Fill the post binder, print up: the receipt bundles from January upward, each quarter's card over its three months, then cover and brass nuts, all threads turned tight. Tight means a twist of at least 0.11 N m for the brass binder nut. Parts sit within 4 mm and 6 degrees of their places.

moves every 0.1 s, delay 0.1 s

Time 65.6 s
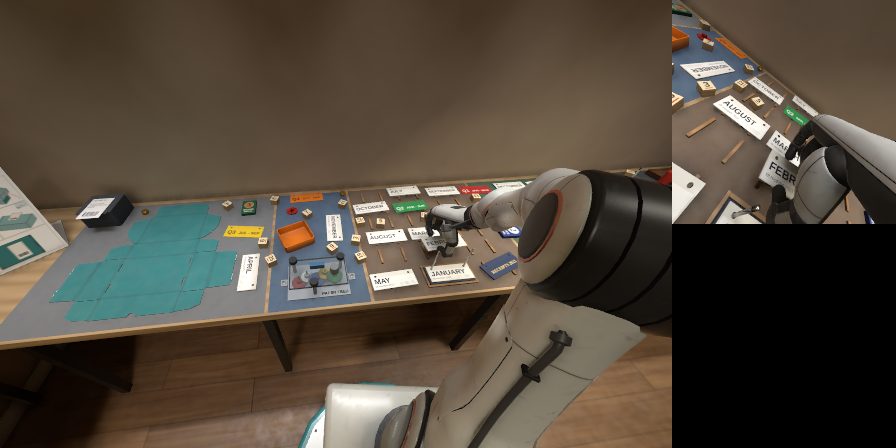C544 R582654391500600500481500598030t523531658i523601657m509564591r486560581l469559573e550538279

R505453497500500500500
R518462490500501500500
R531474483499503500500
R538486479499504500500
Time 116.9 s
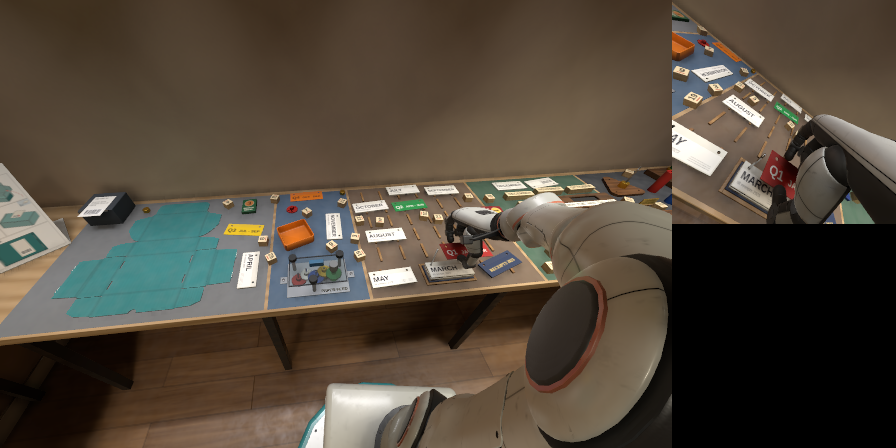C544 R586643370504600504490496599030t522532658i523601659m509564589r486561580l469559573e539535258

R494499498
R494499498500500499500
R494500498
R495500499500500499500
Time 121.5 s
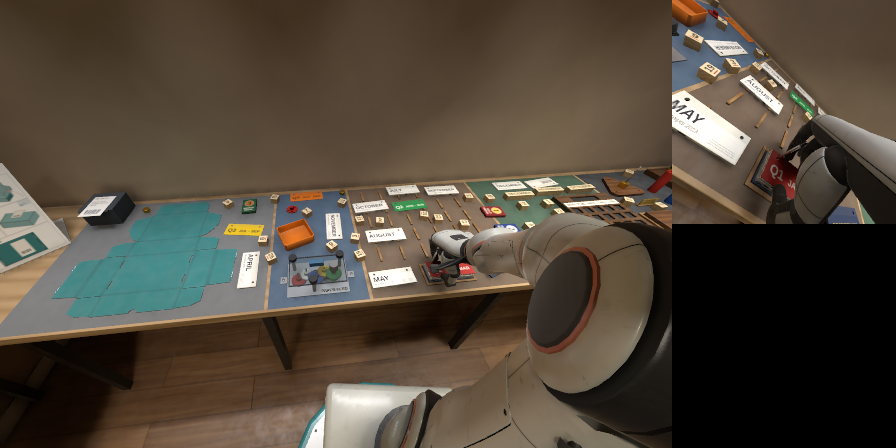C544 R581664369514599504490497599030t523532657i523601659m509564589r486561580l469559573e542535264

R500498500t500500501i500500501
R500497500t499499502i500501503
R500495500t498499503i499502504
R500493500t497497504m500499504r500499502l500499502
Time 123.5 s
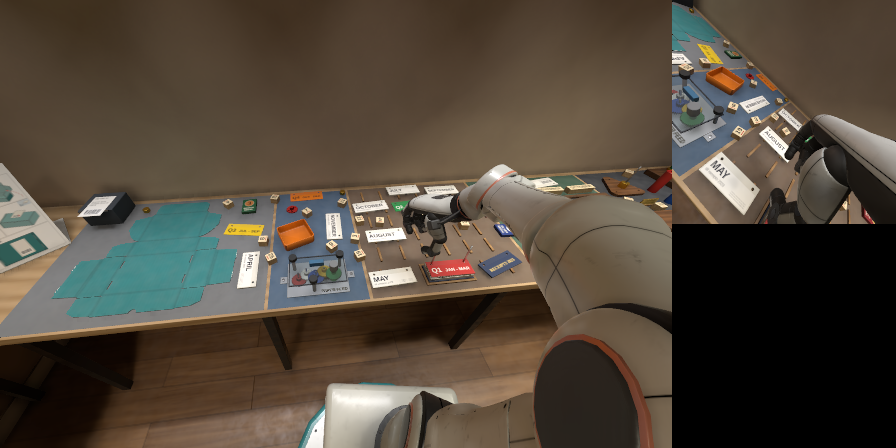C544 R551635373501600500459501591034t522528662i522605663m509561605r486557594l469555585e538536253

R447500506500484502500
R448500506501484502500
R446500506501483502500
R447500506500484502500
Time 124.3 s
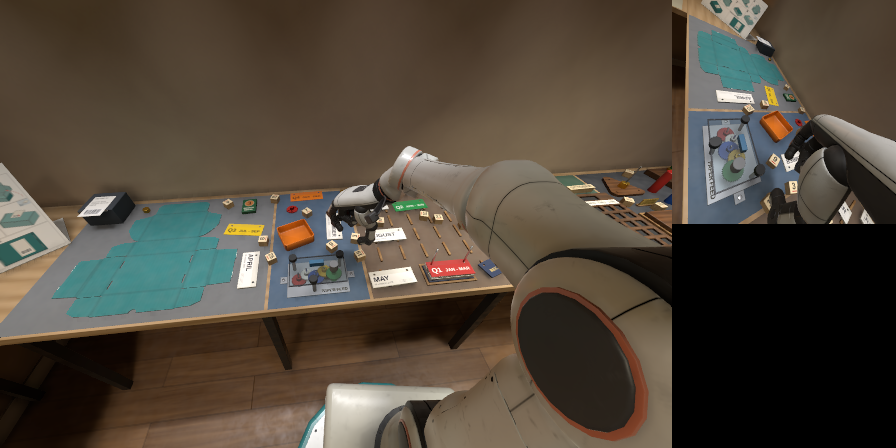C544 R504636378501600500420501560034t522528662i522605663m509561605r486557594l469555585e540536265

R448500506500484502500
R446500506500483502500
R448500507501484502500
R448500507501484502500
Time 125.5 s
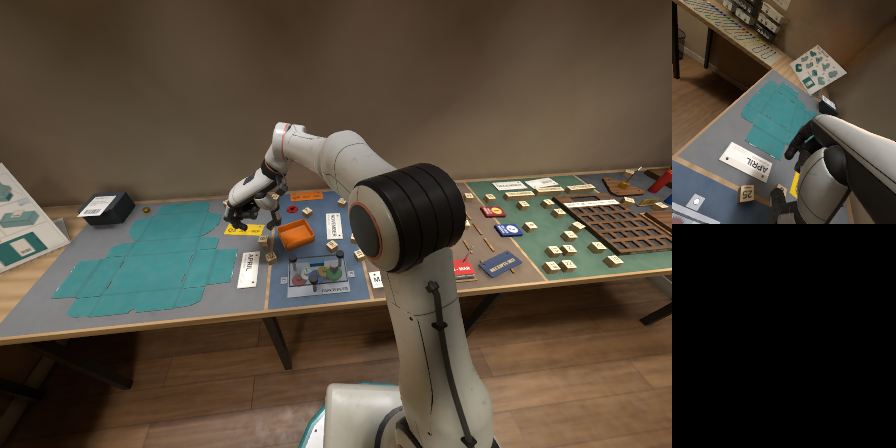C544 R436639386501600500400501491034t522528662i522605663m509561605r486557594l469555585e516552305

R485528502500496502500
R496522500500499502500
R502511500
hold
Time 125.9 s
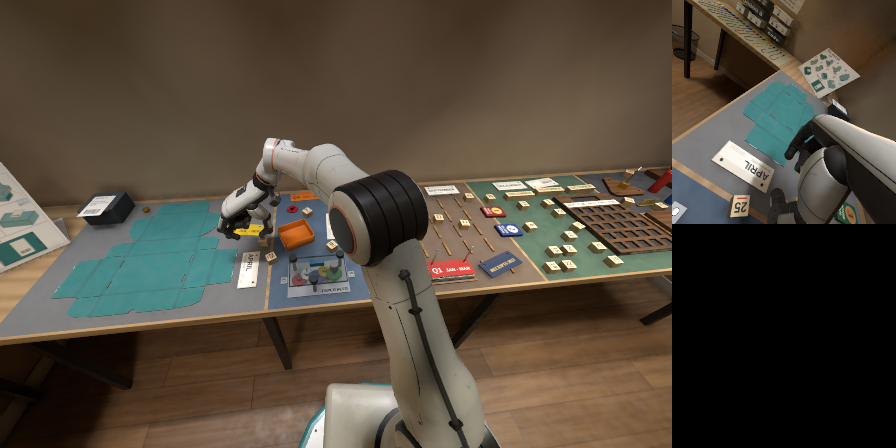C544 R432649386500600500401500487034t522528662i522605663m509561605r486557594l469555585e513556309

hold
hold
hold
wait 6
R500503490
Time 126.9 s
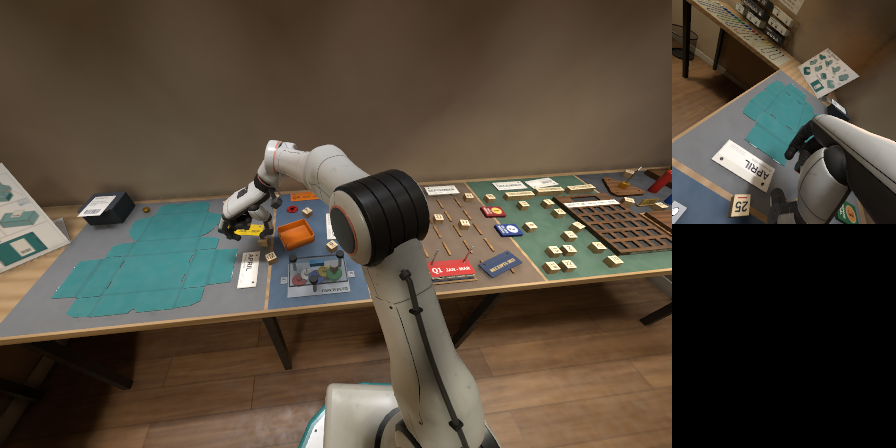C544 R432649387500600500401500487034t522528662i522605663m509561605r486557594l469555585e513556309

R499509479
R498515469
R497520464
R497524467
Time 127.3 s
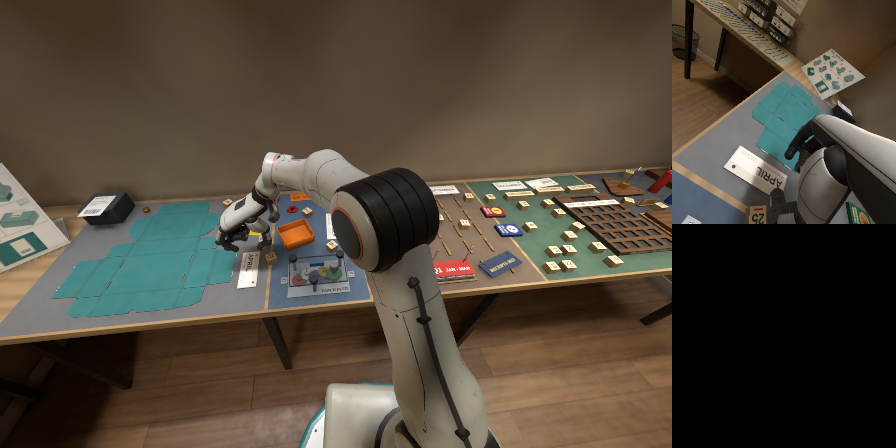C544 R430656375500600500401500487034t522528662i522605663m509561605r486557594l469555585e514551303

R498527473
R499524484
R501519494
R501510498
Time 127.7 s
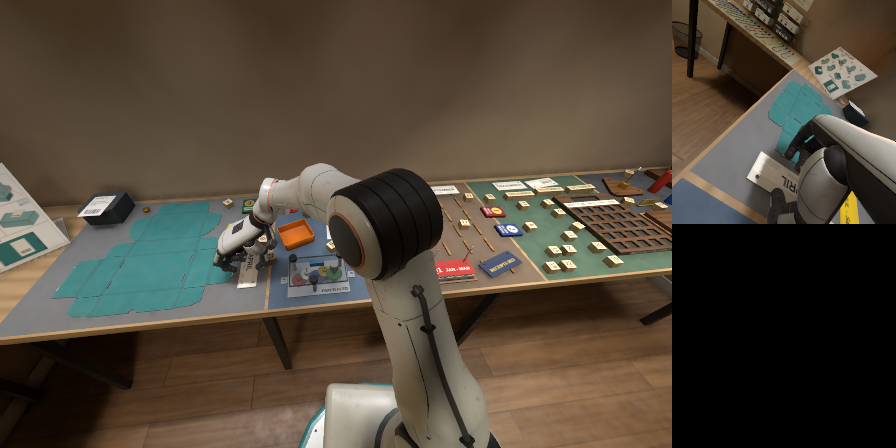C544 R430666368500600500401500487034t522528662i522605663m509561605r486557594l469555585e513551302

hold
hold
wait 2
R501502500
R501505500
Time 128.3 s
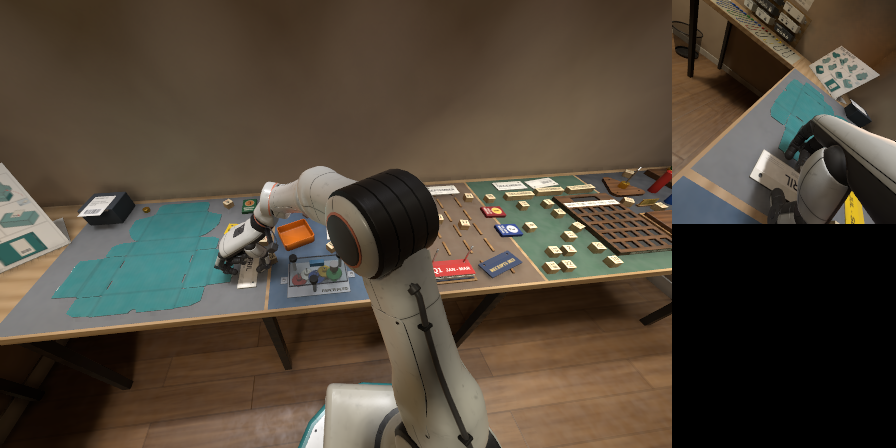C544 R430667367500600500401500487034t522528662i522605663m509561605r486557594l469555585e512551302

R501505500
R501503500t500502497i500498497
R501502499t500503499i500497499r500500499l501500499
R500503499t501502496i501498496l501500500
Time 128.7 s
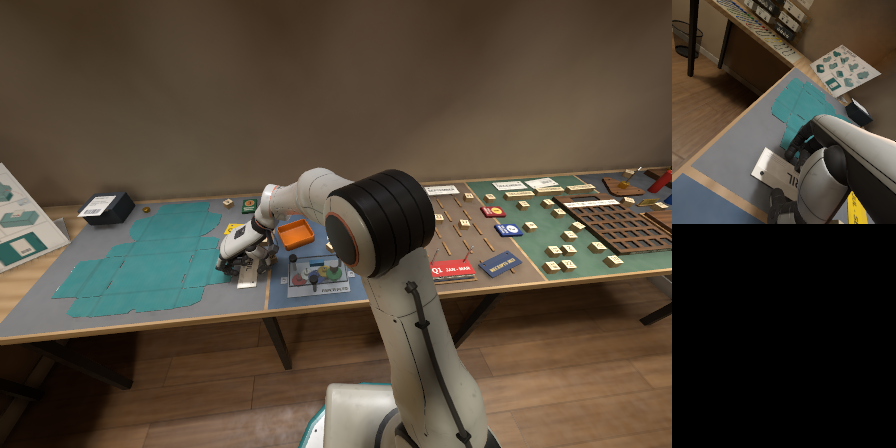C544 R430670368500600500401500487032t522529661i522604662m509561605r486557594l469555585e512552303

R500502499t501504494i501496495
R501501499t502503494
R501500499t500498503i501496498
Rt499499503i500499500
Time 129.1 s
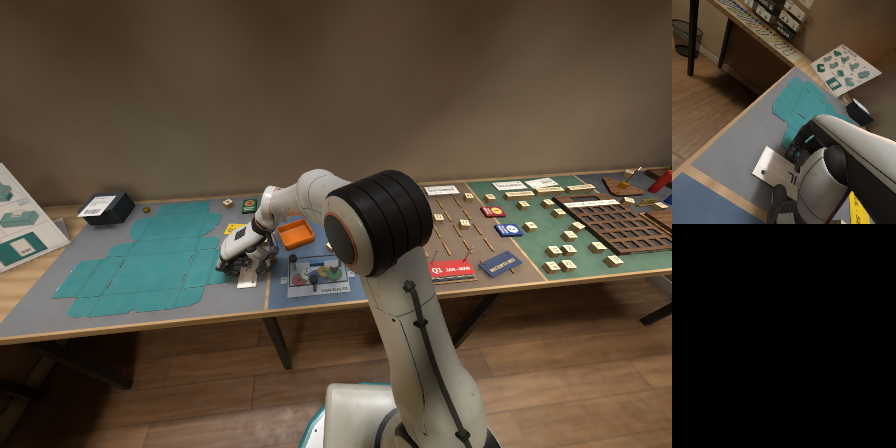C544 R430671368500600500401500487029t523532655i523602657m509561605r486557594l470555584e511552303

Rt499504502i500497500m500500497r500500497l500501498
Rt500509499i501495499m500499495r500500496l501500496
Rt501509498i501494498r500500496l501501496
Rt501508497i501493497m500500495r500500496l501501496
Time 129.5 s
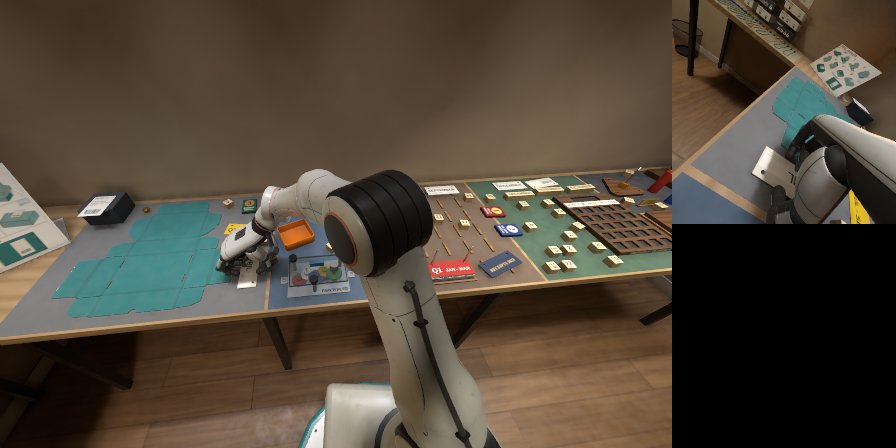C544 R430671368500600500401500487028t522532659i523601658m509561601r486557590l470556582e511552303

Rm500500495r500500496l501501496
R501499499r500501496
R501498499m500500496r500501496l500501497
Rm500500496r499501496l500501497
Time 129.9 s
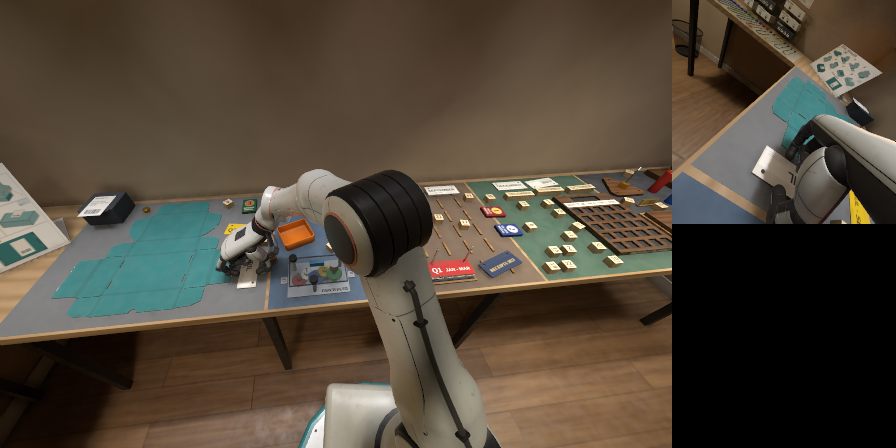C544 R430671368500600500401500487028t523532658i523601658m509561596r486558586l471557577e511552303

R500497499
R500496499m500501497r499501497l500501497
R501495499
R501493500m500502498r500502498l500501498
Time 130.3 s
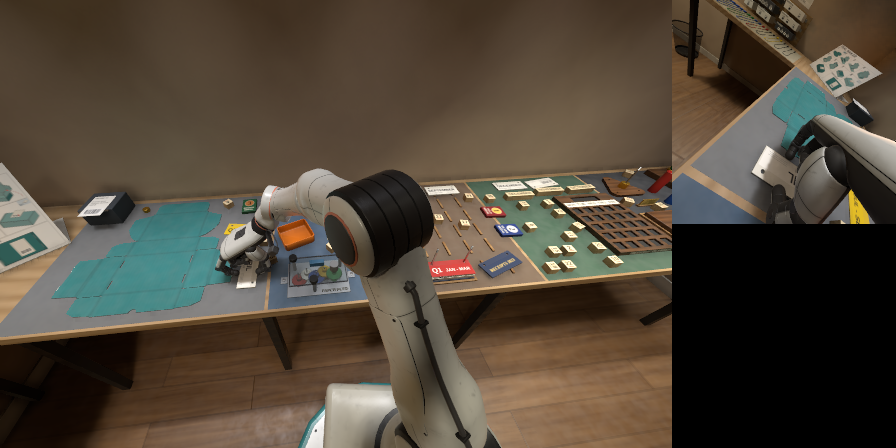C544 R430670368500600500401500487029t523532658i523601658m509562592r486558582l469558574e512552303

R501489500
R501482499m500502498r500502499
R501474499
R500462499
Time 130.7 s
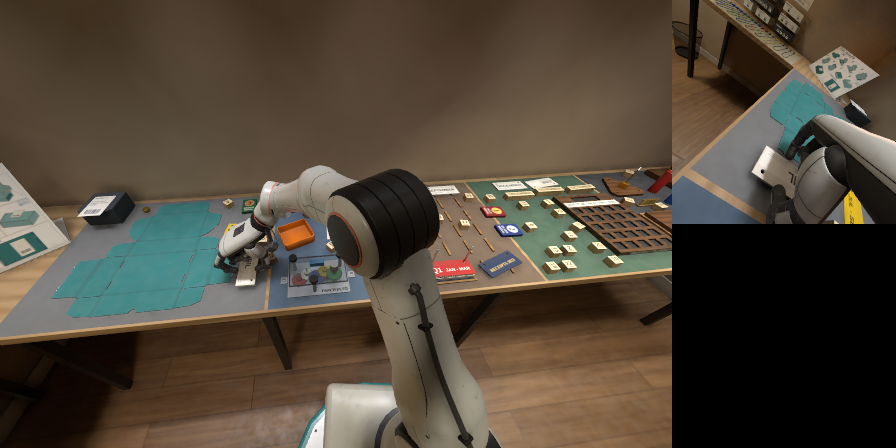C544 R430664367500600500401500487030t523532658i523601658m509564589r486560580l469559572e514550300

R501453500
R502448499500501499500
R505448499500505499500
R518461498500516500500
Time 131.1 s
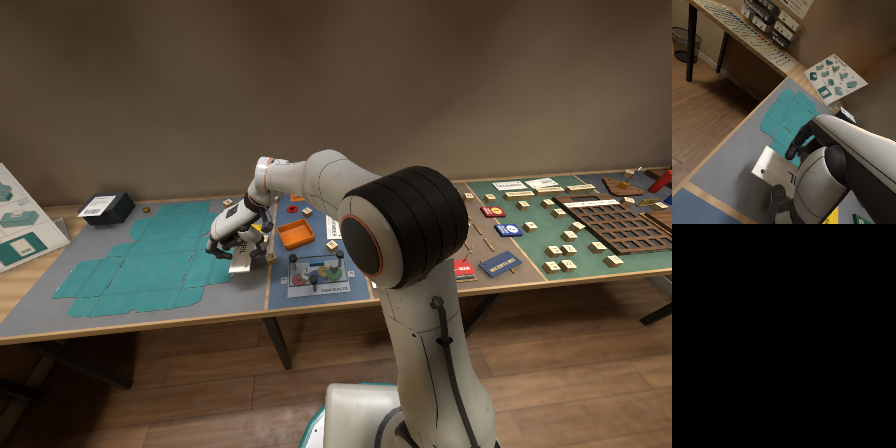C544 R430644368500600501401500489030t523532658i523601658m509564589r486561580l469559572e518545293

R531477497500528500500
R538490496500534500500
R538496496500535500500
R536499497500532500500
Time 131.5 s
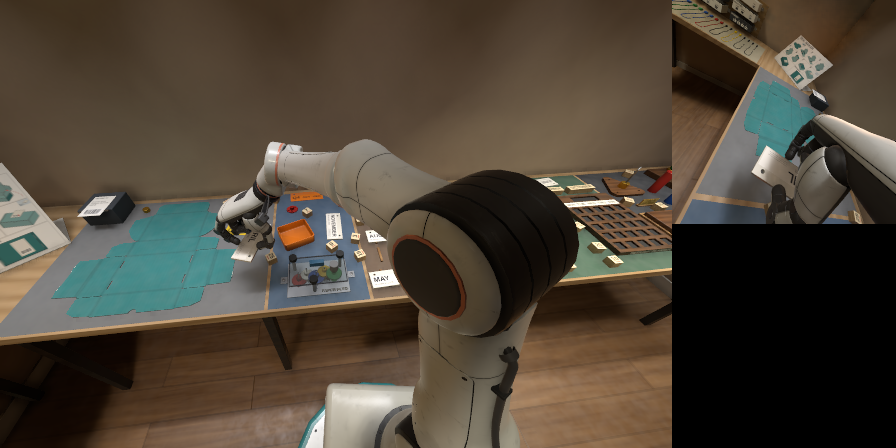C544 R443635367500600500405500531030t523532658i523601658m509564589r486561580l469559572e530537276

R533499497501529499500
R530499497501526499500
R527499497500524499500
R526500498500523498500
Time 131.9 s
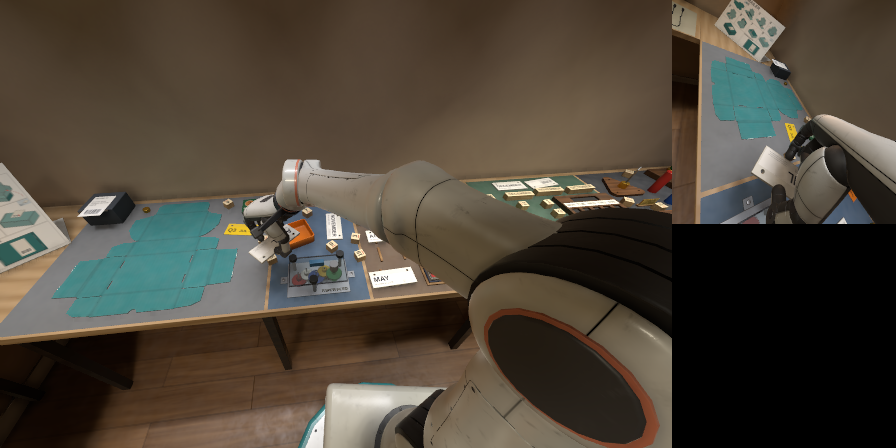C544 R457635366498600500427499568030t523532658i523601658m509564589r486561580l469559572e538535263

R525500498500523498500
R524499498501522498500t499508497i501493498r499501499
R525499498501522498500
R526500498500523499500
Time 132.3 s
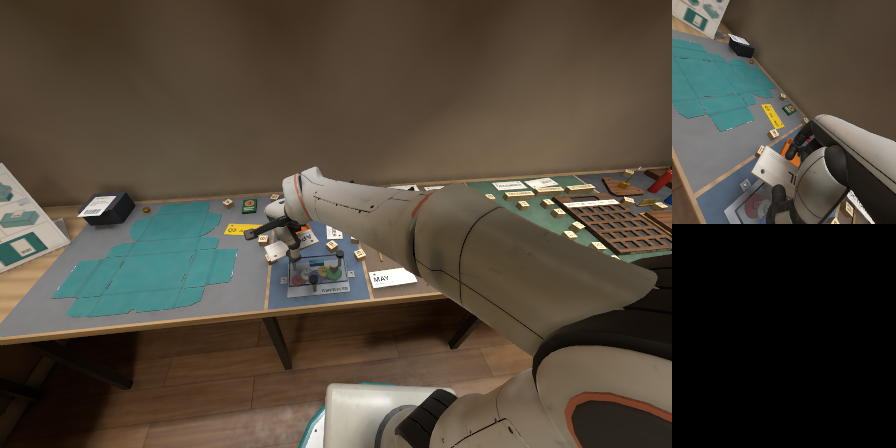C544 R467634365499600500455500589030t523532658i523601658m509564589r486561580l469559572e543535256

R530500498500526499500
R532500498500529498500
R535499497500532498500
R538499498500534498500
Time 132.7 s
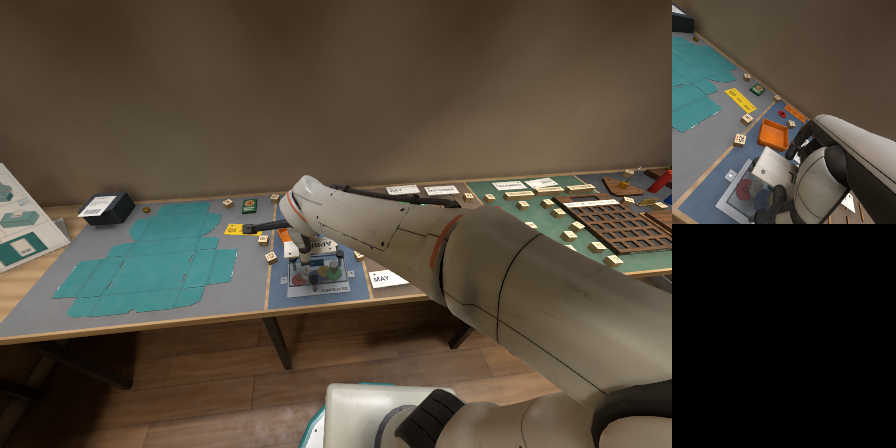C544 R480634364498600500495500600030t522532658i523601658m509564589r485561580l469559572e546536252

R539499498500536498500
R539500498499536498500
R540500497499536498500
R539500497499535498500
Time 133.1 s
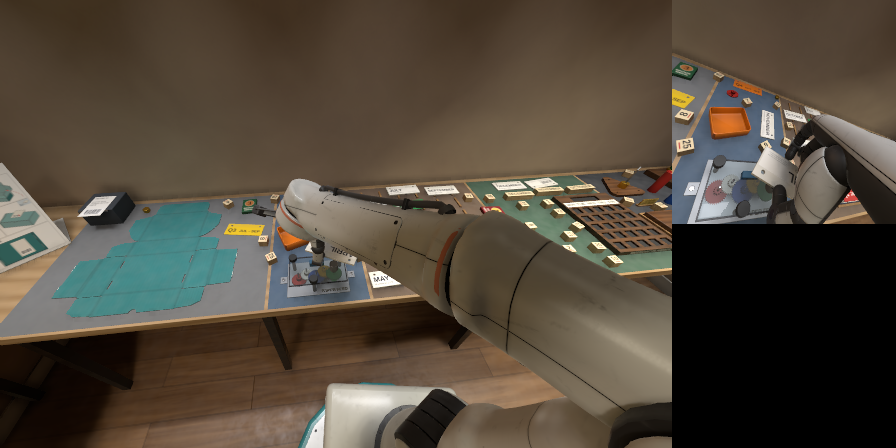C544 R497634363498600501547500588030t522532658i523601658m509564589r485561580l469559572e546536252

R539500498499536498500
R540500498499536497500
R540500497499536498500
R539500497498536498500
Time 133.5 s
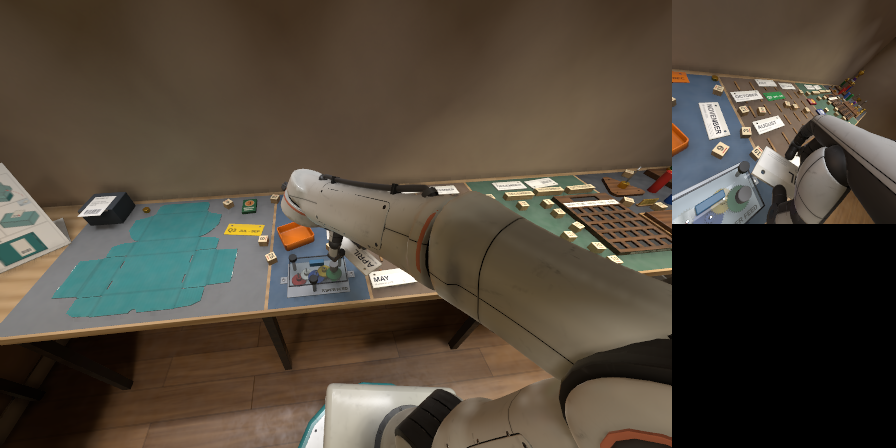C544 R514633362499600502586500551030t522532658i523601658m509564589r485561580l469559572e541535258

R539500497498536498500
R539500497499536499500
R539500497499536499500
R540500497498536499500
